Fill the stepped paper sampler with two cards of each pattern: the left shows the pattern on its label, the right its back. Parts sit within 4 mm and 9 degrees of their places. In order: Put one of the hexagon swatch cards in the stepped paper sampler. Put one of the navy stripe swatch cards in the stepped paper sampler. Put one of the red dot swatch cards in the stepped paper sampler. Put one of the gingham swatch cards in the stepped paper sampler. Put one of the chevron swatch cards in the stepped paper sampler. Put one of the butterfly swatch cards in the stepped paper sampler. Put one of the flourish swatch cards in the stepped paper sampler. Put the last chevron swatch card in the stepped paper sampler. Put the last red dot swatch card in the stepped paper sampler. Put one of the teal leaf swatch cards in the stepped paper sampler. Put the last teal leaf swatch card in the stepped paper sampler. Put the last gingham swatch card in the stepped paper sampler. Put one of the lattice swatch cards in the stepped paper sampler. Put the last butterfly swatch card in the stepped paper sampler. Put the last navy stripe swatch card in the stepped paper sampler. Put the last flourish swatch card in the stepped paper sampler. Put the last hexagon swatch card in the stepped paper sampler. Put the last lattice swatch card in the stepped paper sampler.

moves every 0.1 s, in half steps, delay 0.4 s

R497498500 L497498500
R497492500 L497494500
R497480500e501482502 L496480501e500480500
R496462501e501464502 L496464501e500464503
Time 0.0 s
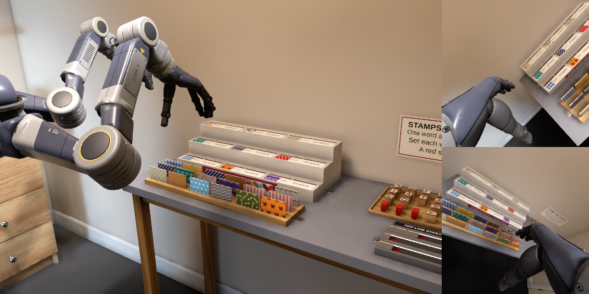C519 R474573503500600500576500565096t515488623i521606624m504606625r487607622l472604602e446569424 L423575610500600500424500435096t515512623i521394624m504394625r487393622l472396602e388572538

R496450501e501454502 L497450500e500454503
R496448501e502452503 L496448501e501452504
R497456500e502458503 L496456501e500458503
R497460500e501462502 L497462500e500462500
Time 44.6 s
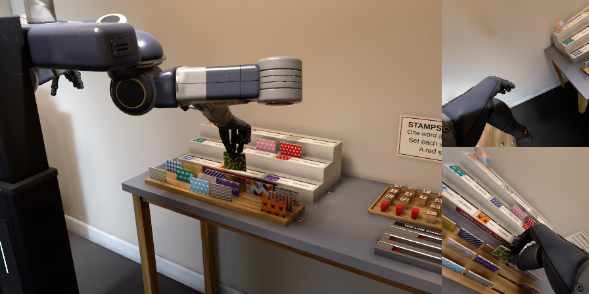C519 R504614547509600504560492580000t515539624i524552626m507553625r490541561l478540555e527545457 L366571606500600500452500412096t515512623i521394624m504394625r487393622l472396602e421526565

R463512599500500493500e469518617
R462516597502500493500e459520609
R463520596502500493500e455520597
R468524585501498494500e455522580
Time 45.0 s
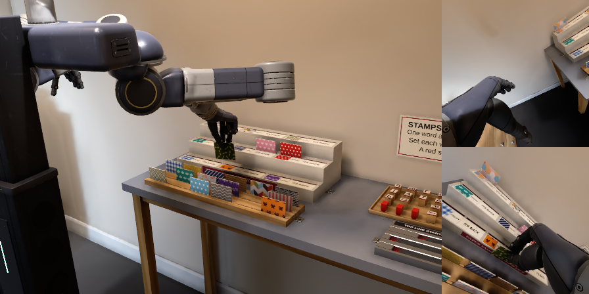C519 R496614570514599505559487579000t515539624i524552626m507553625r490541561l478540555e528551487 L366572606500600500452500412096t515512623i521394624m504394625r487393622l472396602e421526564

R473528569501498494500e459522562
R481528546e467518544
R489524523502500496500
R497512510
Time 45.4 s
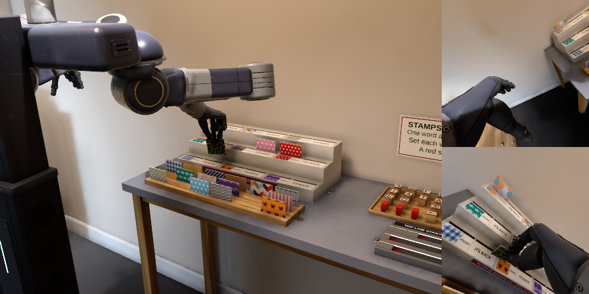C519 R489618591519598505559484579000t515539624i524552626m507553625r490541561l478540555e519555511 L366572606500600500452500412096t515512623i521394624m504394625r487393622l472396602e421526564

hold
hold
hold
hold
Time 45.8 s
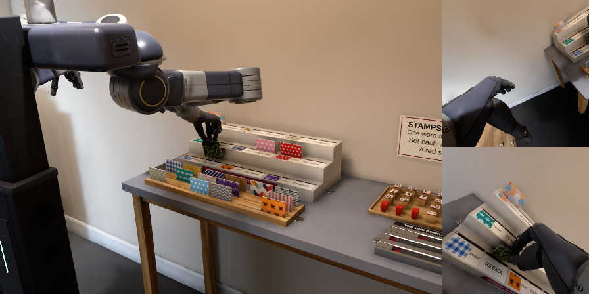C519 R485624600522597505558482579000t515539624i524552626m507553625r490541561l478540555e512559521 L366572606500600500452500412096t515512623i521394624m504394625r487393622l472396602e421526565

hold
R500500497
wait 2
Rt501505499m499497499
hold
R499500498
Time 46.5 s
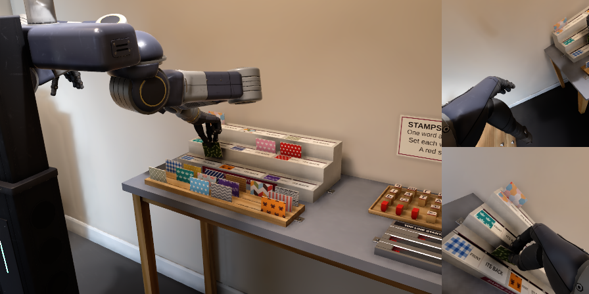C519 R485624601522597506558482579000t515539624i524552626m507553625r490541561l478540555e512559521 L366572606500600500452500412096t515512623i521394624m504394625r487393622l472396602e421526565

R499508498504506499500
R498514497507512500500
R495514494506510501500
R494512492
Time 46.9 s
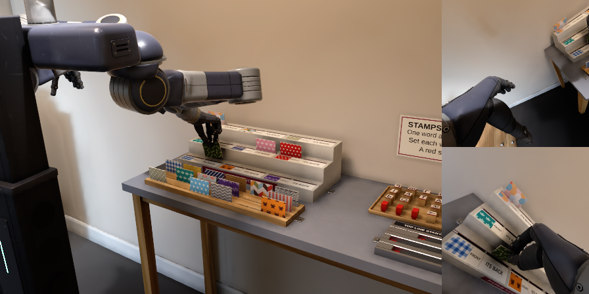C519 R485624601522597506558482579000t515538625i524552626m506553626r490541561l478540555e512559521 L366572606500600500452500412096t515512623i521394624m504394625r487393622l472396602e421526565

R493510498502500503500
R497506502504498505500
R501506502506498508500
R506508498508500511500
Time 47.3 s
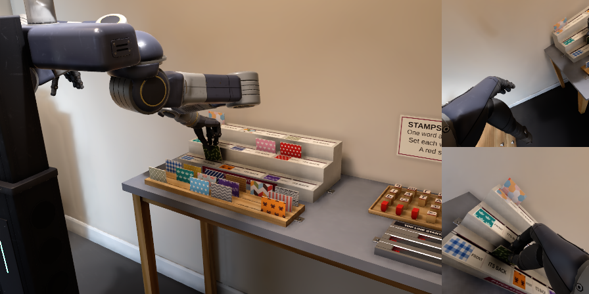C519 R485627600522597508563480575000t515538625i524552626m506553626r490541561l478540555e511562522 L366572606500600500452500412096t515512623i521394624m504394625r487393622l472396602e421526565

R508510494509500513500e515506477
R509508491510498510500e515502477
R505504494e510506483
R500502497501500502500
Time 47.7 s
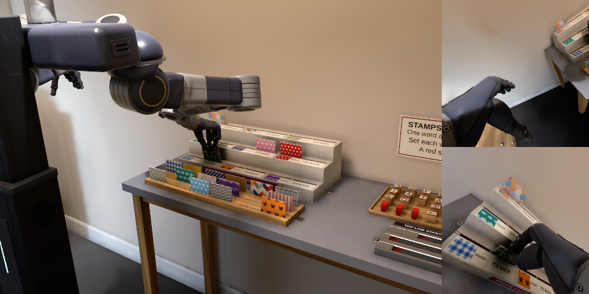C519 R485629600517598511563480575000t515538625i524552626m506553626r490541561l478540555e512564520 L366572606500600500452500412096t515512623i521394624m504394625r487393622l472396602e421526565

hold
hold
Rt500505499i500498500m500498499
R498498497t500502500i500499500m500499500
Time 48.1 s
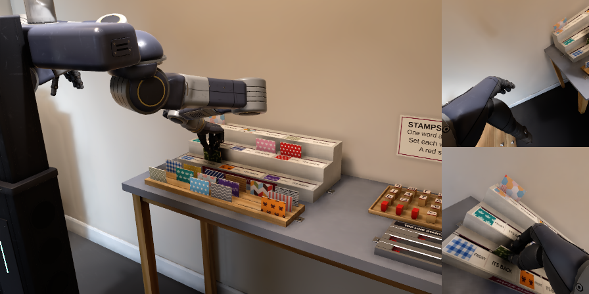C519 R486631600512598516564480574000t515538625i524552626m506553626r490541561l478540555e515565515 L366572606500600500452500412096t515512623i521394624m504394625r487393622l472396602e421525565

R496498495t500499500i500501500m500501500
R496494495t500497500i500502500m500502500
R496476495t500496500i500503500m500503500
R494458492498498501500t500495500i500506501m500504500
R480460473495498504500i500511499m500505499r500500502l500500502e511478492
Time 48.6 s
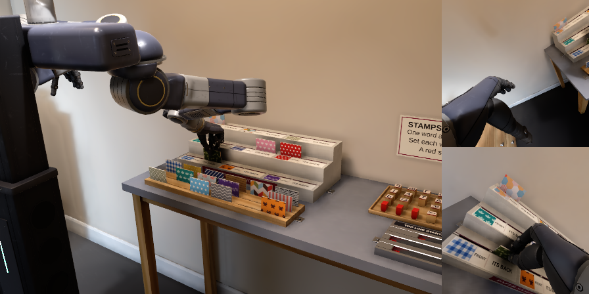C519 R486631600511598516564480574000t515538625i524552626m506554626r490541561l478540555e515566515 L366572606500600500452500412096t515512623i521394624m504394625r487393622l472396602e421525565

R466474453494496505500t500498499i500510499r500499503l501499503e510484490
R456492440491494504500e507496490
R451508432491494504500i500501499r500500502l501499502e504504492
R452520438492496506500r500500502l500500502e499512496
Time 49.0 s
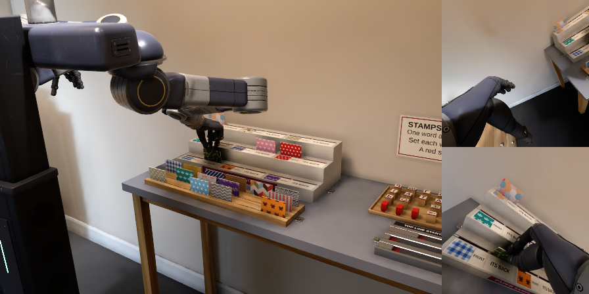C519 R485626599511598516564481575005t515535625i523552626m506557626r490541561l478540555e516564515 L366572606500600500452500412096t515512623i521394624m504394625r487393622l472396602e421525565

R460526448492496506500i500499500r500500502e498516497
R471526464492496503500
R484526477494498502500
R493516490
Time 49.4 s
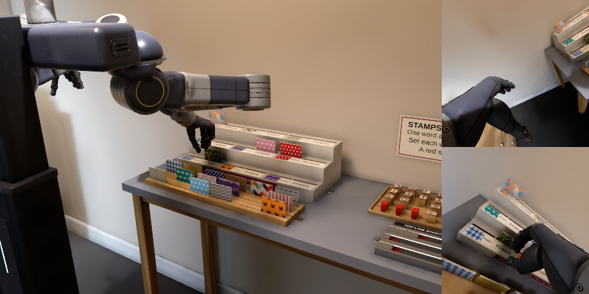C519 R476624586507599510562488578014t515533624i523562625m506561625r490540564l479539558e517562512 L366572606500600500452500412096t515512623i521394624m504394625r487393622l472396602e421526565

hold
hold
hold
hold
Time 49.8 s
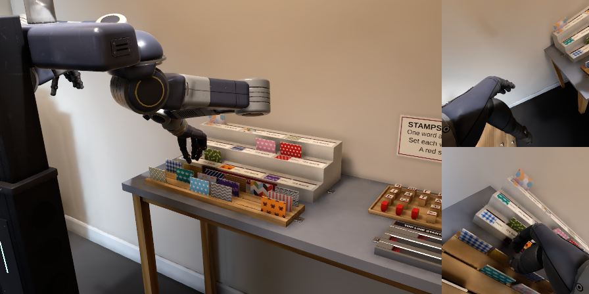C519 R470630578504600505560493580013t515533624i523561625m506561625r490540566l479539559e517566512 L366572606500600500452500412096t515512623i521394624m504394625r487393622l472396602e421526565

hold
R499514498
R497528500
R497528500
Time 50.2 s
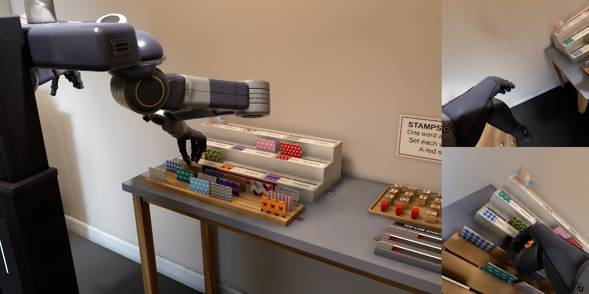C519 R470631578504600505560494580013t515533624i523561625m506561625r490540566l479539559e517566512 L366572606500600500452500412096t515512623i521394624m504394625r487393622l472396602e421526565

R499518498
R500508497
hold
R499500498
